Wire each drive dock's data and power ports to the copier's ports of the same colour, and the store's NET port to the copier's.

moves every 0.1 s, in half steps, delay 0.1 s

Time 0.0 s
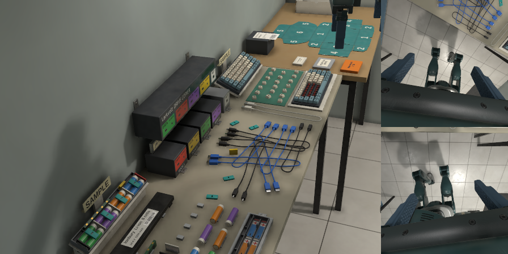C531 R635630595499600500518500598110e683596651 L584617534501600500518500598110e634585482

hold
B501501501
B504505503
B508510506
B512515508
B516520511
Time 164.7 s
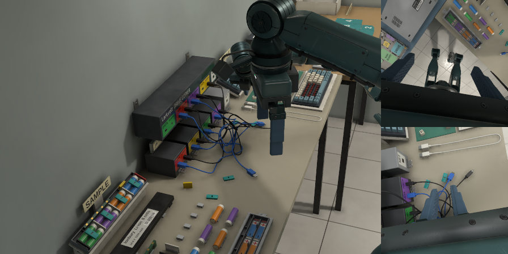C531 R539690606521587545591500458024e602652590 L525617427501600500494500600110e586585388

R531534518500560500500e491498499
R532536521500562500500
R531538523499558502500
R532540521500552500500
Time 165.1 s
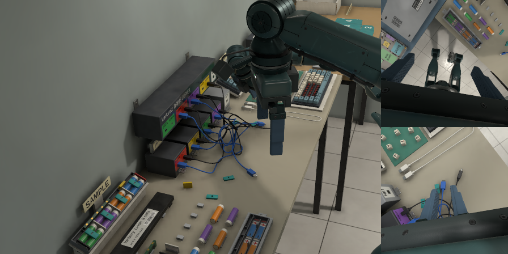C531 R545696610538587532564501423024e600652589 L525617427501600500494500600110e586585388

R525532517500538500500
R516524512500526500500
R509512508
R503504502
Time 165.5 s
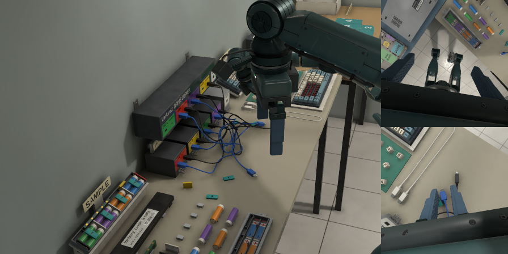C531 R551703614546587518538500407024e600653589 L525617427501600500494500600110e586585388

R500500500
R500500500500500500500
hold
R498502499499500502500
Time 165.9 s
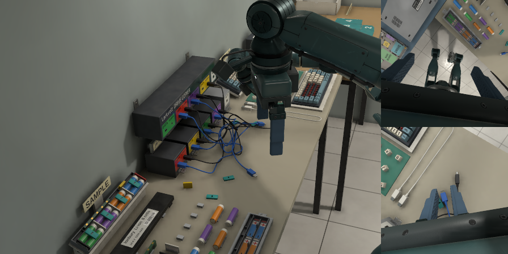C531 R551704614546587518536500407024e600653589 L525617427501600500494500600110e586585388

R496508500498498508500
R495518501493494516500
R491528504486490527500
R488534504484488535500
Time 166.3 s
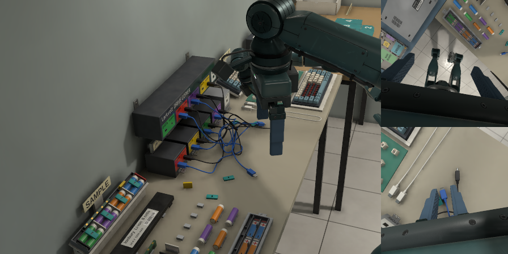C531 R550706615538591516539500408024e602653590 L525617427501600500494500600110e586585388

R485540505482488538500
R484542504483488536500
R485536502487490525500
R487528502491494515500
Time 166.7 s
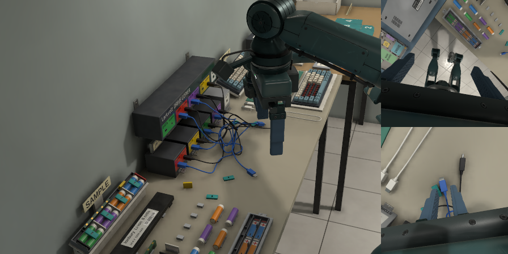C531 R547715616512599507547500412024e611650592 L525617427501600500494500600110e586585388

R492518502
hold
hold
hold
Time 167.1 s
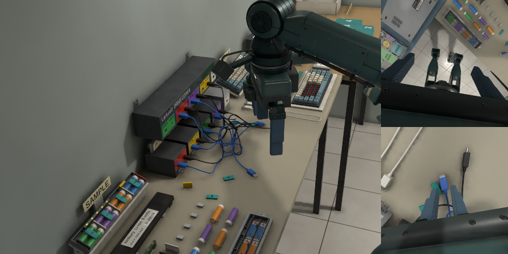C531 R545718616508600504548500412024e612650592 L525617427501600500494500600110e586585388

R505514503
R509528505
R506532506
R502526504
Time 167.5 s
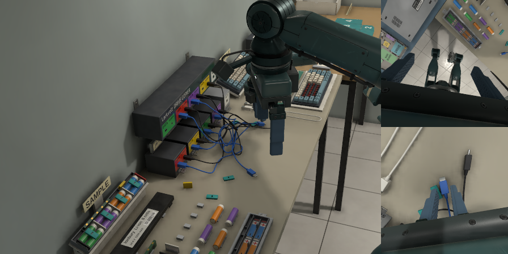C531 R546722617508600505548500412024e612650592 L525617427501600500494500600110e586585388

R502522501
R501520498
R498514499
hold
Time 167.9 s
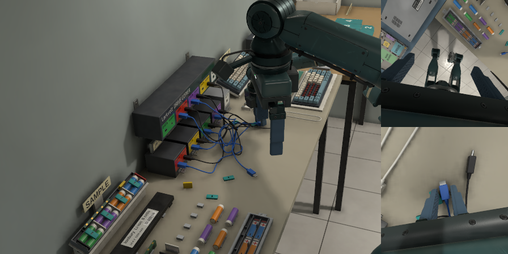C531 R547726617508600504548500412024e612651592 L525617427501600500494500600110e586585388

R500500500
R500498500501500503476
hold
R500500500500500500500
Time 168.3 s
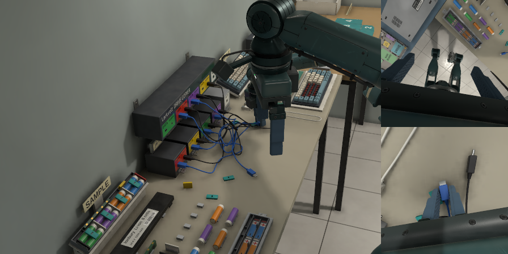C531 R546726617507600505548501412016e612651592 L525617427501600500494500600110e586585388

hold
hold
hold
R501480498500496500500
R499458497501490498500
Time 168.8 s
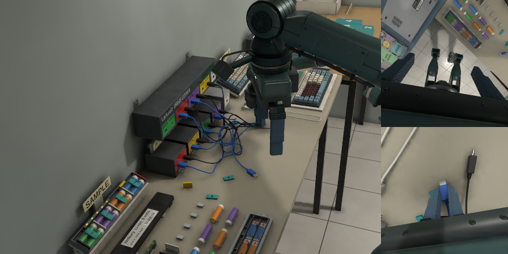C531 R546726617507600505548501412015e612651592 L525617427501600500494500600110e586585388

R496436495503474495500
R492428493504458493500
R486430492507446492500
R481440489509442493500
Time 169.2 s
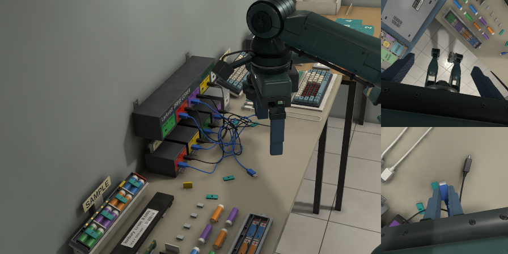C531 R546715616509599508563501422015e613649592 L525617427501600500494500600110e586585388

R476450486509438493500
R474456485510440494500
R471458485510440494500
R469460486512440496500
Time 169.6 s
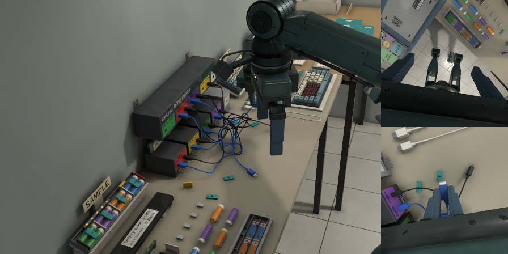C531 R541703613508598519590501457015e612649592 L525617427501600500494500600110e586585388

R467464489511440497500
R463466492512440500500
R462470494511440502500
R458472496511440502500
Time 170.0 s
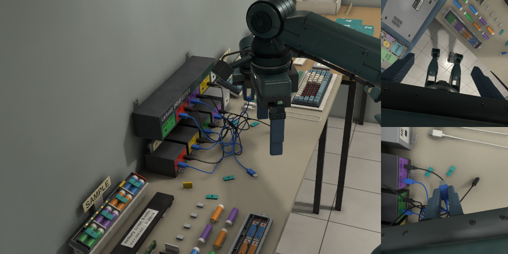C531 R534695611499596529600501499015e610649592 L525617427501600500494500600110e586585389

R457474498511440502500
R453474500511440504500
R452476502510440506500
R451478504509440508500
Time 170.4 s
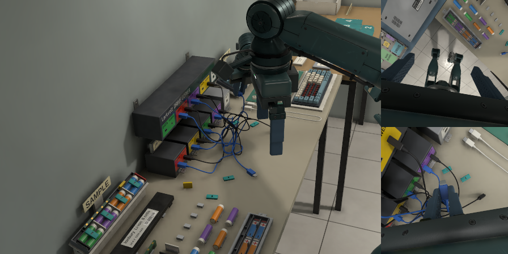C531 R525689611483593533591501542015e609649592 L525617427501600500494500600110e586585388

R447480508509438508500
R443482510509440508500
R440490515507442509500
R440500518505450508500e474502496
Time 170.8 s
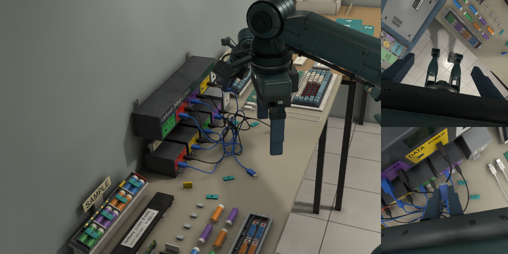C531 R514685612465589528564501577015e608650591 L525617427501600500494500600110e586585388

R450510517503466507500
R467516513502482504500
R484514507
hold
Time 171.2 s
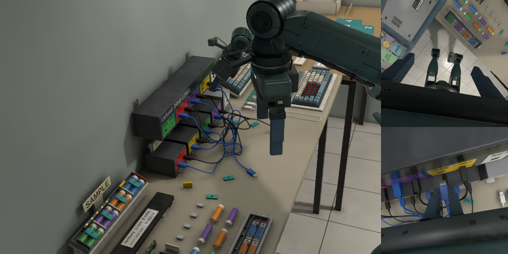C531 R504687616455587520542501591015e602651590 L525617427501600500494500600110e586584388

hold
hold
R492500505502500501500
R483500509
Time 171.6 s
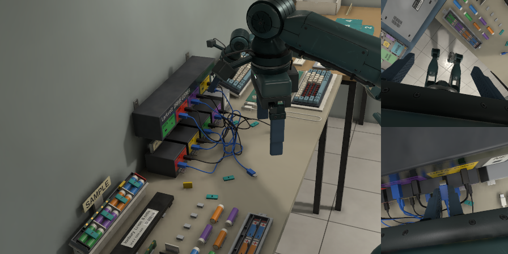C531 R503687616454587520542501591015e601651590 L525617427501600500494500600110e586584388

R480500509502500501500
R483500509502500501500
R484498507502500504500
R482498508
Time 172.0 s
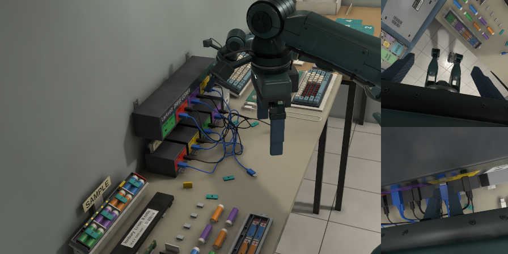C531 R500687617454587520541500591015e598652589 L525617427501600500494500600110e586584388

R483500509
hold
hold
hold
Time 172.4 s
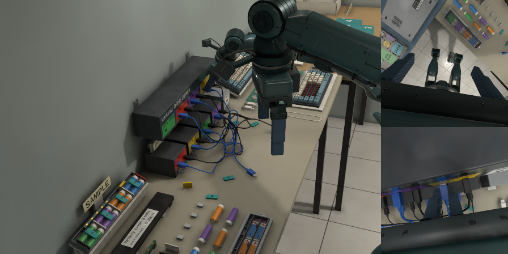C531 R500687618455587520541500591015e596652588 L526617427500600501494500600110e586584388

R483498509502500508500
R478498510504500509500
hold
R483498509
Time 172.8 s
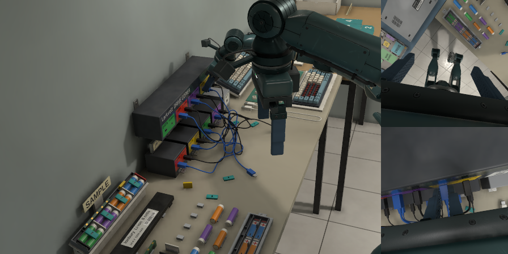C531 R499687618454586521541501591015e596652588 L526617427500600501494500600110e586584388

hold
hold
R493498503502502504500
R503498499502502501500
R505498499
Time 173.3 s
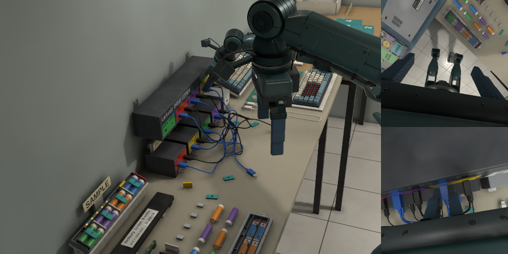C531 R499687618454586521542500591015e596652588 L525617427501600500494500600110e586584388

hold
hold
R503498499498500499500
hold
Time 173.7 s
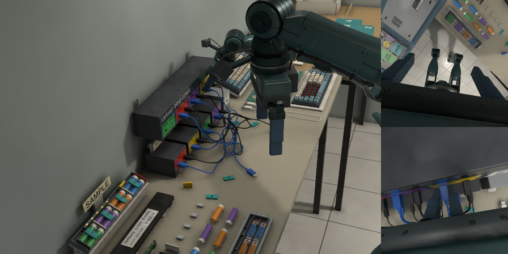C531 R499687618453586521542500591015e597652588 L525617427501600500494500600110e586584388

hold
R504498498500500500510
R504498498500500500509
hold
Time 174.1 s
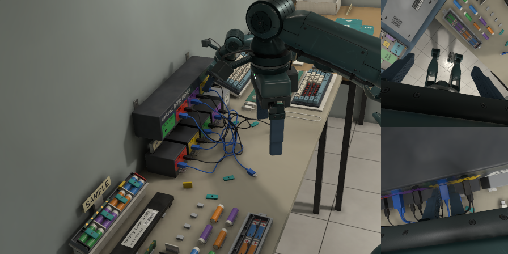C531 R499687618453586521542501591022e597652588 L525617427501600500494500600110e586584388

hold
R502500501
R502490501
R503478499
R502474497
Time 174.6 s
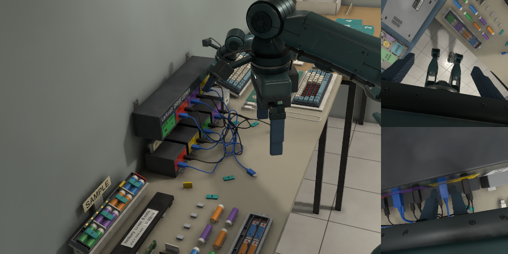C531 R499686618453586521542501591024e597652588 L525617427501600500494500600110e586584388

R507478497
R520484493
R541494485500502500500
R569498478498512499500
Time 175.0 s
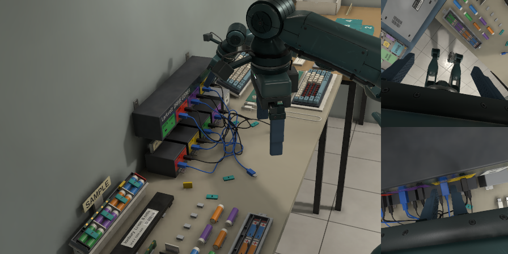C531 R501682617453586521542501591024e599651589 L525617427501600500494500600110e586584388

R587500475498526496496
R581506481496542495500
R567514489495556492500
R556520496493562491500
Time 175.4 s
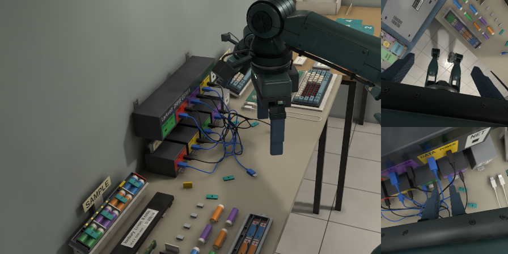C531 R517682612459587527557501582020e614647592 L525617427501600500494500600110e586584388

R549522499492564493500
R547522500491564495500
R545520499490562497500
R545520499490564497500
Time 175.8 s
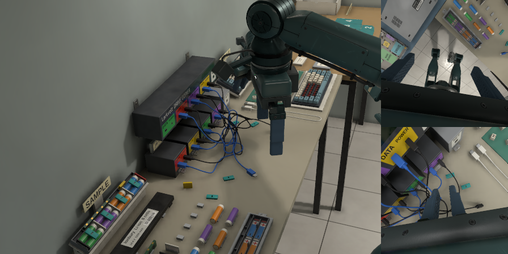C531 R528686612478590537587501549020e615647592 L525617427501600500494500600110e586584388

R542520500490564497500
R540520498489564498500
R541518497491562499500
R541520497491564499500
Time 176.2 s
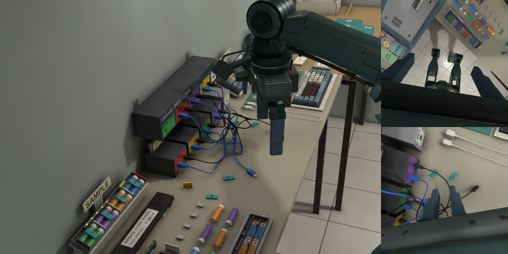C531 R537690611497593536600502505020e613647592 L525617427501600500494500600110e586584388

R539522497490564501500
R535526495491562504500
R534530494492562505500
R531534495492562505500
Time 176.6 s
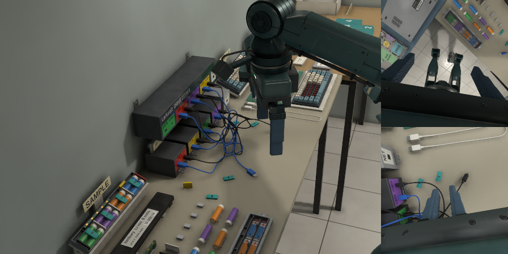C531 R545695610510596527592501460020e614647592 L525617427501600500494500600110e586584388

R527538493492562505500e509504501
R526542492492562505500e510504503
R526544495494562506500e514498504
R526546495495560509500e519492504
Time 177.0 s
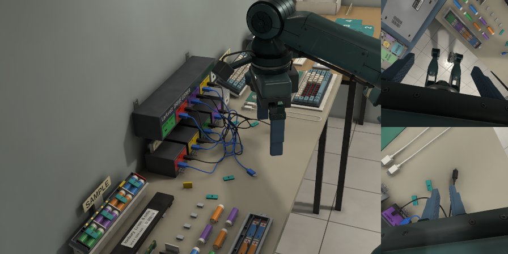C531 R551703609517597515564500423020e617647593 L525617427501600500494500600110e586585389

R526548492496556507500e520494502
R520540493497542505500e518496501
R515530495498528503500
R508516498
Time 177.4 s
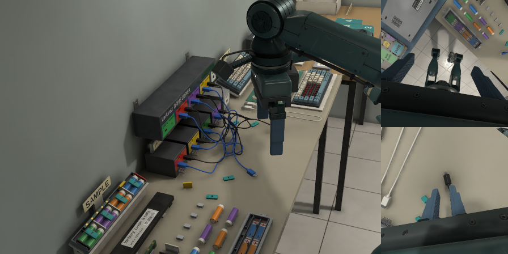C531 R556713608517598505530500405020e620646593 L525617427501600500494500600110e586585389

hold
R500500500500500500500
hold
R500500500499500502500
R499502502492494502500
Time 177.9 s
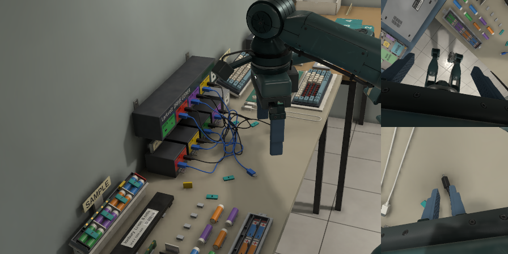C531 R557715607516599504525500403020e621646593 L525617427501600500494500600110e586585389

R501504503484486504500
R501510505472478509500
R503512507462472510500
R503512507454466510500
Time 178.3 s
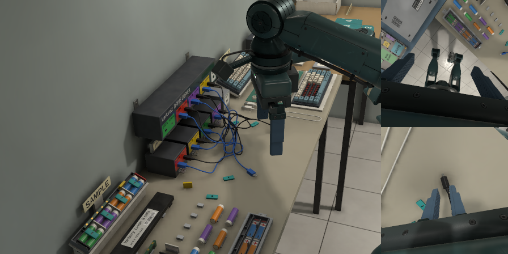C531 R557716608512599491536487408020e622646593 L525617427501600500494500600110e586585389

R501512505453464512500
R504512505456468511500
R505514503463472508500
R504518498475480506500
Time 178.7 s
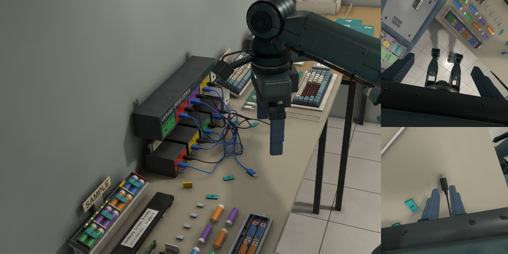C531 R558719609510592462558464427020e616649593 L525617427501600500494500600110e586585389

R505524491488490504500
R506526490
R504524489500498500480
R502514492
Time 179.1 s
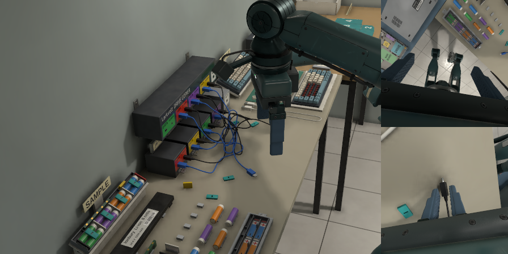C531 R559724608510589455564460434020e612651592 L525617427501600500494500600110e586585389

hold
hold
hold
hold
R495482497503500502500
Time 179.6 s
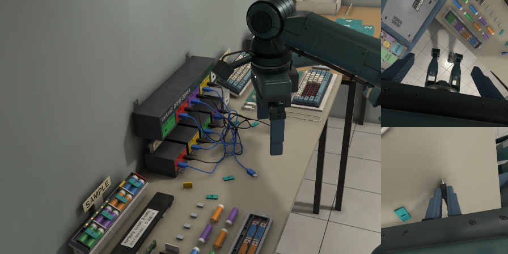C531 R559725607511589455564460435011e612651592 L525617427501600500494500600110e586585389

R487460490508496507500
R478432482515484509500
R469418474522472511500
R456420460526460511500
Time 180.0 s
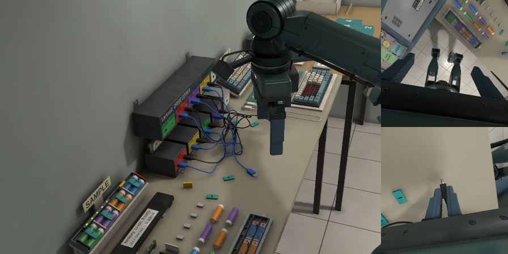C531 R556715604509593463571468437011e616648593 L525617427501600500494500600110e586585389

R446432447529452510500
R441444439528446512500
R440452436527442514500
R443460440524442514500
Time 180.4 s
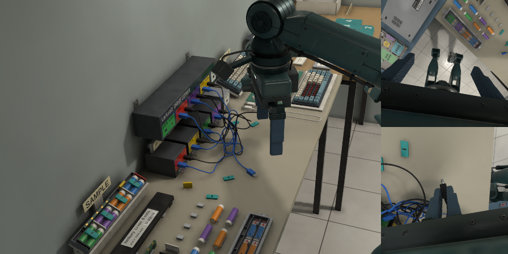C531 R545701593510599487591486462011e615648592 L525617427501600500494500600110e586585389

R440462441524442514500
R439468443522442513500e453506493
R434472442522440513500e450504491
R430478442522438511500
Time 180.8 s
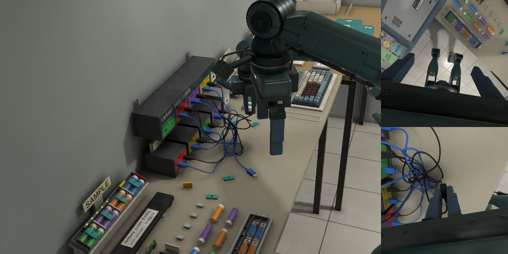C531 R532693581501600508600499502011e606650591 L525617427501600500494500600110e586585389

R424482441521438508500
R421484441521440508500
R419484440520438510500
R417484436518438513500
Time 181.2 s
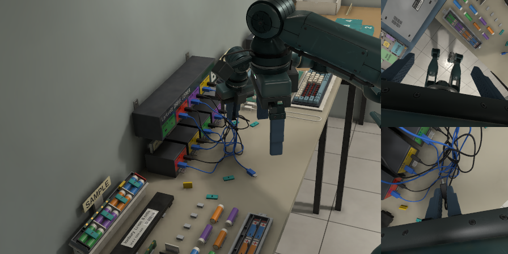C531 R516689569488597521589501545011e592652586 L525617427501600500494500600110e586585388

R411484438517440515500
R401482455516442516500e450494470
R392480475513444517500e457496470
R398486495510454515500e463500473 Le501498498
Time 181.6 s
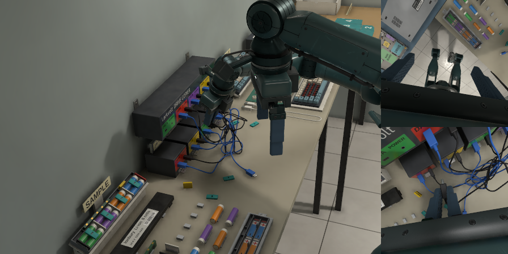C531 R496685558468592524561501579011e580652580 L525617427501600500494500600110e586585389

R413500506506466513500e468500476
R437512512504480509500
R461516511501490505500
R483514506
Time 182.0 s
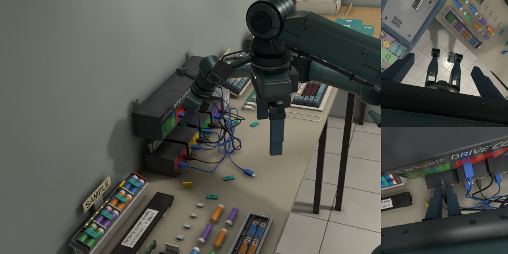C531 R480685559457588520543500590011e573652575 L525617427501600500494500600110e586585389

hold
R499502502
hold
R499500502498500499500
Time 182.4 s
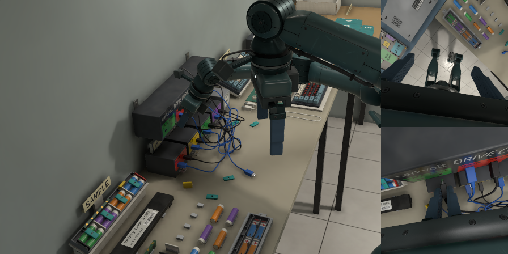C531 R478687560456588520542501591011e572653574 L525617427501600500494500600110e586585389

R495498501498500496500
R488498504496500495500
R484498507
R483500509
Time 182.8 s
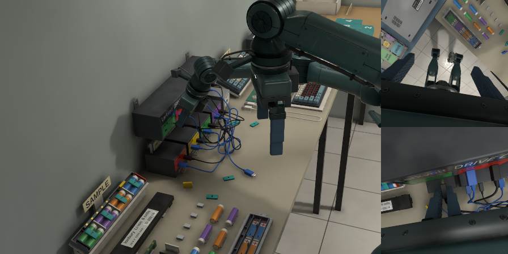C531 R477687561458589518542501591011e571653573 L525617427501600500494500600110e586585389

R484500507501500503500
R483500509502500504500
hold
R489498507
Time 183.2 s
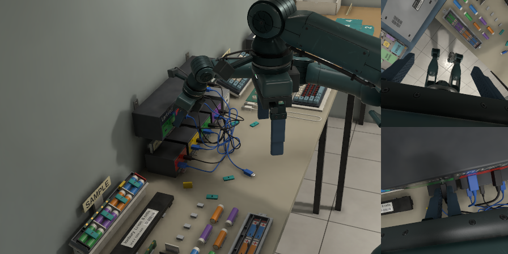C531 R475687561459589518541501591011e569653571 L526617427500600500494500600110e586585389

hold
hold
R484498511503502507500
R478498513504502509500
